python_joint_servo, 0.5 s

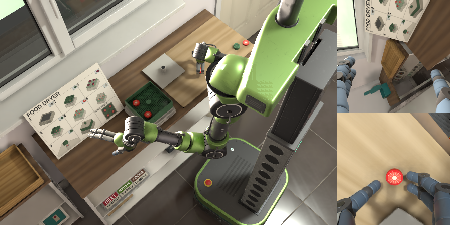R joints -10 -5 92 -38 -72 -107, 465 -218 49, 0 0 -100, -57 82 0, 44, tips 0 -31 145, 12 30 147, -12 30 147. L joints 39 -2 129 0 -109 -21, 467 488 320, 78 32 -54, -54 -9 -83, 126, tips 0 75 145, 12 -74 147, -12 -74 147. Torso joints 701. Camera -195 824 1763, 32 -37 -87, -80 -59 -5
right.servo_j([-0.177, -0.080, 1.603, -0.664, -1.258, -1.876])
right.gripper.move(0.044)
right.move_thumb(0.000, -0.031, 0.145)
right.move_index(0.012, 0.030, 0.147)
right.move_middle(-0.012, 0.030, 0.147)
left.servo_j([0.676, -0.039, 2.248, 0.006, -1.894, -0.359])
left.gripper.move(0.126)
left.move_thumb(0.000, 0.075, 0.145)
left.move_index(0.012, -0.074, 0.147)
left.move_middle(-0.012, -0.074, 0.147)
torso.move(0.701)

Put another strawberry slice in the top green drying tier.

right.servo_j([-0.177, -0.070, 1.528, -0.678, -1.208, -1.834])
right.gripper.move(0.024)
right.move_thumb(0.000, -0.022, 0.145)
right.move_index(0.012, 0.022, 0.147)
right.move_middle(-0.012, 0.022, 0.147)
